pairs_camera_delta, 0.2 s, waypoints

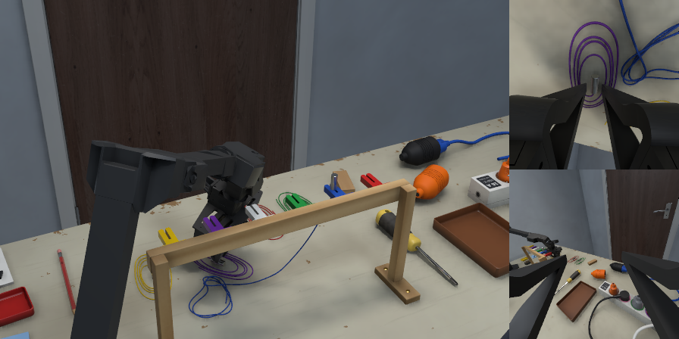R 628 -161 1074, -91 -13 38, 40 -39 83, 66. L -61 139 1133, -23 75 62, -50 45 -74, 18. Camera 739, 1 -85 -53

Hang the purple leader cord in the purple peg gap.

R: position x=+0 y=+0 z=+0 rotation rx=+0.0 ry=+0.0 rz=+0.1 | L: position x=-1 y=+6 z=+4 grip=-1
